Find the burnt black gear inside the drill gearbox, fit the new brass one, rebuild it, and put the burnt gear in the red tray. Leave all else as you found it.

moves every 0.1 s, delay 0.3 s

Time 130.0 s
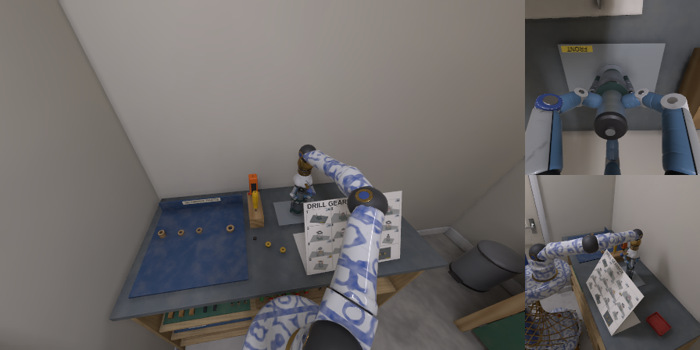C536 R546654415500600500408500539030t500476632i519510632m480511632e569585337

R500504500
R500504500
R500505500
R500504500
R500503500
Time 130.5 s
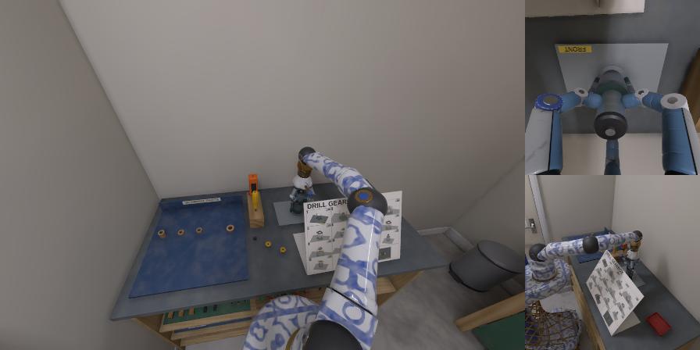C536 R546657415500600500408500539030t500476632i519510632m480511632e569586337

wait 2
Rt500510494i489493493m512491492
Rt500503498i496497498m504497498
Rt500499500i500500501m500500501
Rt500499500i501501500m499501500
Rt500498500i502501500m499501500
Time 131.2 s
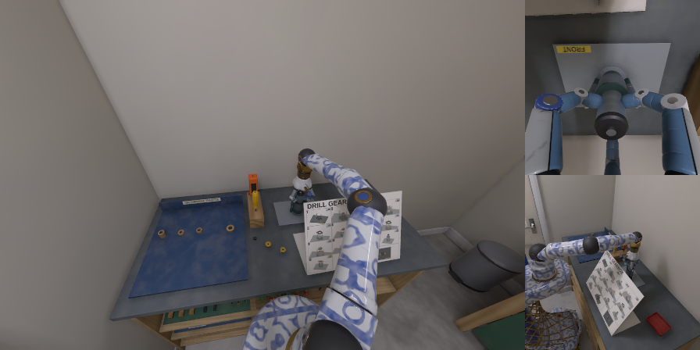C536 R546658415500600500408500539031t500475632i520510632m480512632e569587337

Rt500498500m498501500
Rt500494501i506504500m495503500
Ri506504500m494503500
R500500499
Rt500499500m498501500
R500498500
R500489500
R500477500
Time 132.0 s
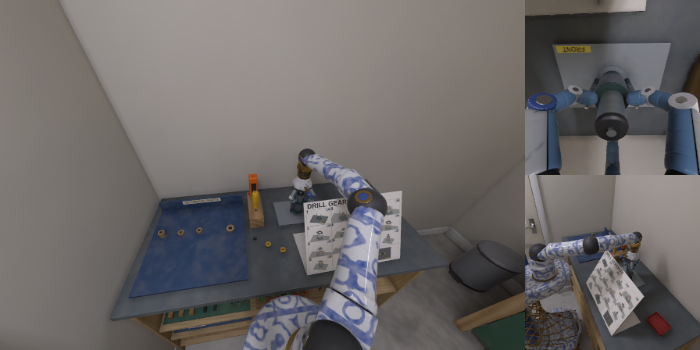C536 R546658414500600500408500539046t500468633i527515632m473516633e569587337

R500462500
R500451500
R500444500
R499443497
R494447488
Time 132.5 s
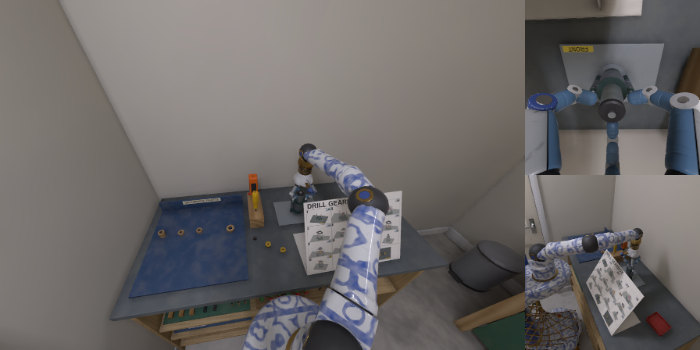C536 R546650415500600500408500539047t500468632i528515633m473516633e568583336

R489454476t500502500i497499500m502499500
R484469462t500504500i496498500m504497500e510466471
R480483452i496498500
R478492447i497498500m503498500
R477495446499500500500t500503499i498499499m502499499
